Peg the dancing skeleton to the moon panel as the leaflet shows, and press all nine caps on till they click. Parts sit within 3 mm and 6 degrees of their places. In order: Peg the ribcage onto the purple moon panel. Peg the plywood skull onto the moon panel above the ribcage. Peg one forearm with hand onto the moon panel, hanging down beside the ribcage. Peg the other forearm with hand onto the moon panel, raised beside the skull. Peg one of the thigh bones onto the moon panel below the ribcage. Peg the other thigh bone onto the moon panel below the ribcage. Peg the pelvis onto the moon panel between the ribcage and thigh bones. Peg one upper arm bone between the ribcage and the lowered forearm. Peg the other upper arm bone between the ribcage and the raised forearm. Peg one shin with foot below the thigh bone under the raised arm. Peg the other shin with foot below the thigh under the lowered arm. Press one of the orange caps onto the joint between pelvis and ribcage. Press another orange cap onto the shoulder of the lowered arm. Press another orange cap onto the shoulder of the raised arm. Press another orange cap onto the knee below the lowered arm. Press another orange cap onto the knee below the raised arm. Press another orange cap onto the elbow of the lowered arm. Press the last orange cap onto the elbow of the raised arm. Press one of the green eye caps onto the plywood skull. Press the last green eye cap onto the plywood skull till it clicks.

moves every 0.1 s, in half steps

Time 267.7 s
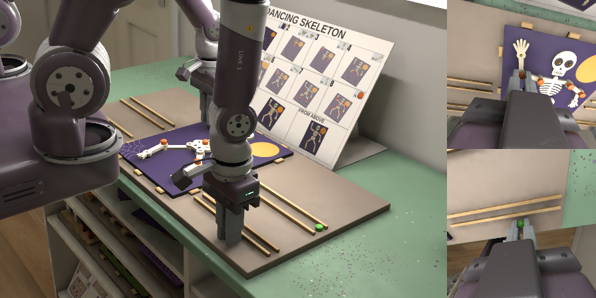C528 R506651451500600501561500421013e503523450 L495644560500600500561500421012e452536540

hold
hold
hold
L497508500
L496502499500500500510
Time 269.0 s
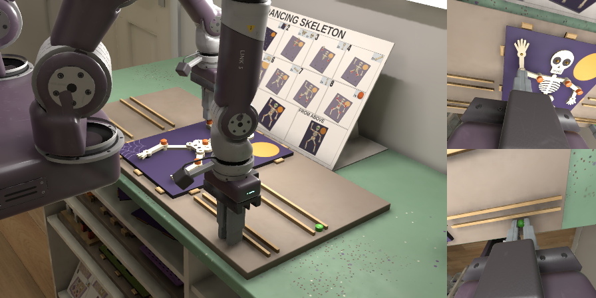C528 R507651451500600501561500421013e503523450 L495641560500600500561500421000e451534540

L499504499
L499510499
L497514500
L497516500
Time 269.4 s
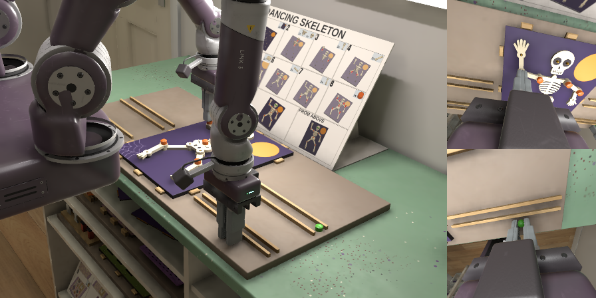C528 R507650451500600501561500421013e503523450 L495642560500600501561500421000e452534540

L497522500
L497528500
L496528499
hold
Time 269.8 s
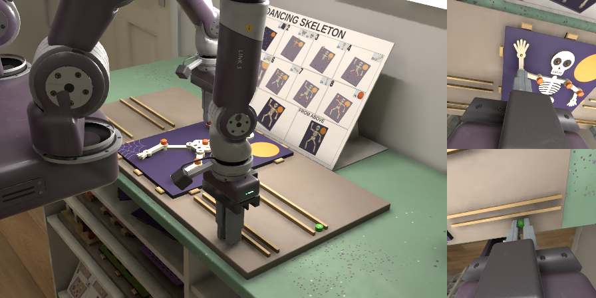C528 R506650451500600501561500421013e503523450 L495642560501600501561500421000e452535540

R501500501
hold
R501496504 L496524499
R504482513499502501500 L493510501
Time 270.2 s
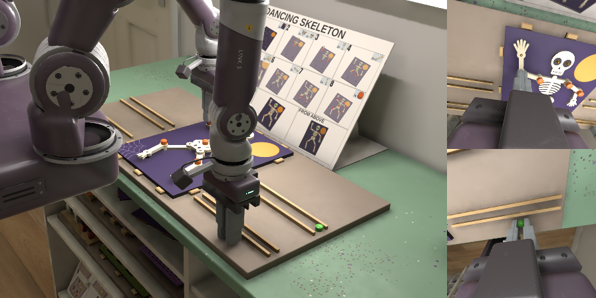C528 R507650451500600501561500421013e503523450 L495642560501600501561500421000e452535540

R510466527499506501500e484470518 L489492506e500506503
R519456562500512500500e468466539 L470466524
R526456601500520500500e460474559 L450442546499500499540
R524468630500524500500 L427444563499500499540
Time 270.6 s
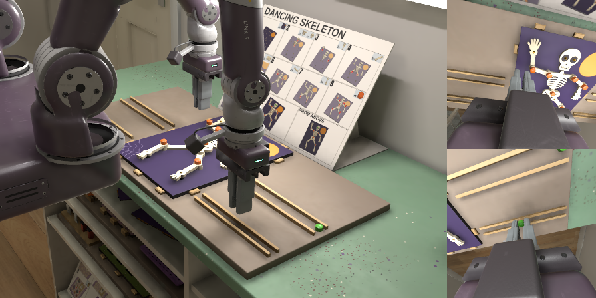C528 R512642467500600499552499414013e496517458 L488635567500600500561500421024e446530542

R521482647501528499500 L417456575500500500540
R514494651503530500500 L411474581501500501531
R505498649503530500500 L413488580
R500500643503530500500 L423494570
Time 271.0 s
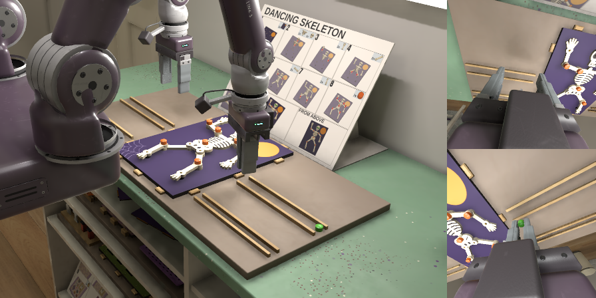C528 R514640498500600499532499405013e491520475 L470630583501600500561500421070e435524550

R497500637503530500500 L433496560
R494500631503530500500 L446498545
R493500627503530500500 L463500531
R493500622503530500500 L480498517500500500500
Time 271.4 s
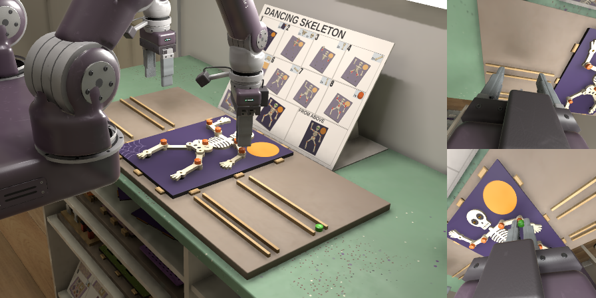C528 R513640526500600499511499401013e488527489 L461630592500600500561500421070e429523555

R494500614503528500500 L490498507
R495502603503526500500
R493504588501524499500
R496512565501520499500
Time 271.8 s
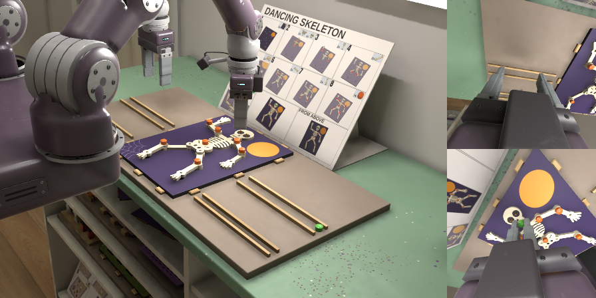C528 R511641547500600499493499400013e485537500 L460630593500600500561500421070e428523556

R498520547503514500500
R501518527
R500512511501502499500
R500504503501502499500
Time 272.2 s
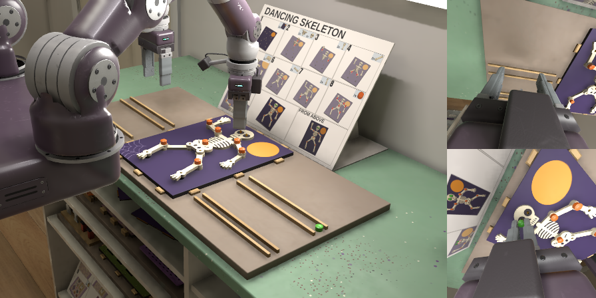C528 R511644553500600500488500401013e485544503 L460630593500600500561500421070e428523556

hold
hold
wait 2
R500498494 L500498497
R499500493 L501498496
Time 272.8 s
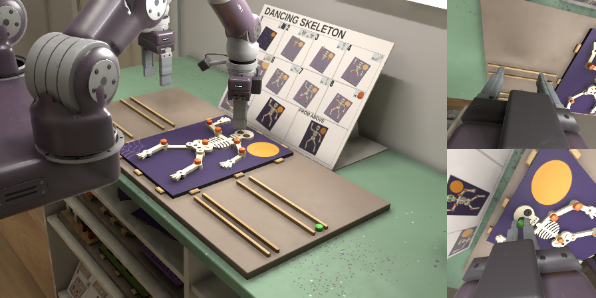C528 R511644552500600500487500401013e485544503 L460630593500600500561500421070e428523556

hold
hold
R500498497
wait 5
R497500497
R496502499
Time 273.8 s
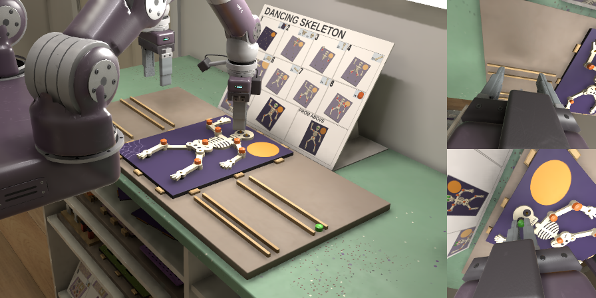C528 R511645552500600500487500401013e485544503 L460630593500600500561500421070e428523556

hold
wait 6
R500500497
R500502497
R499506499
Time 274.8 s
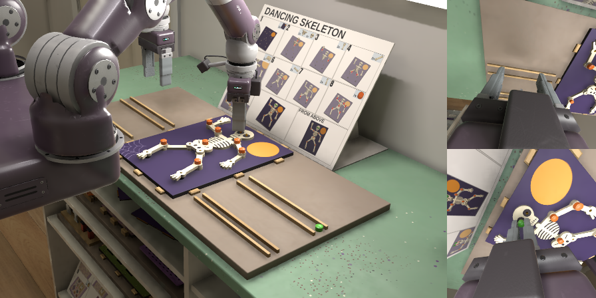C528 R511645552500600500487500401013e485544503 L460630593500600500561500421070e428523556

R499510499
R500512497
R500514497
R500516497
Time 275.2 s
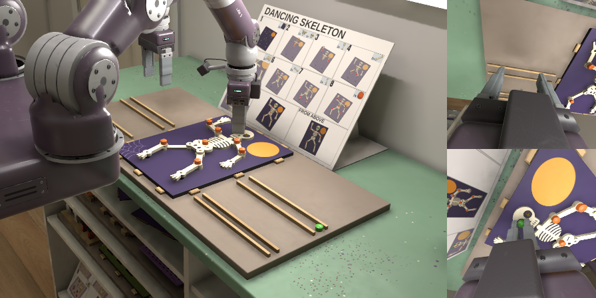C528 R511647552500600500487500401013e485546504 L460630593500600500561500421070e428523556

R499518496
hold
hold
hold
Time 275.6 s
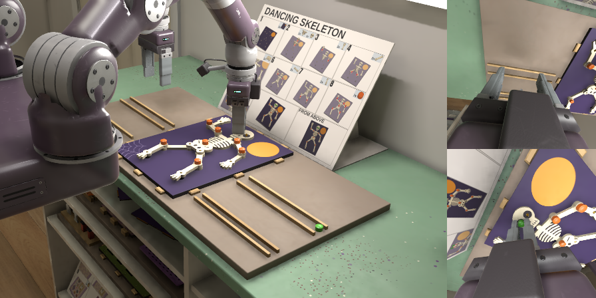C528 R511647552500600500487500401013e485546504 L460630593500600500561500421070e428523556

R500508497
R500502497500500500510
R500500497500500500509
hold
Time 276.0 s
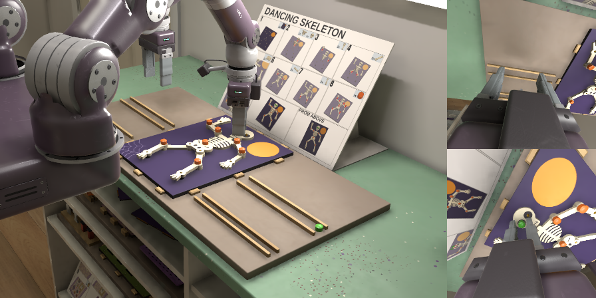C528 R511648552500600500487500401022e485546504 L460630593500600500561500421070e428523556

R497496497
R496494496
R499482493500498500500
R504470484499496501500
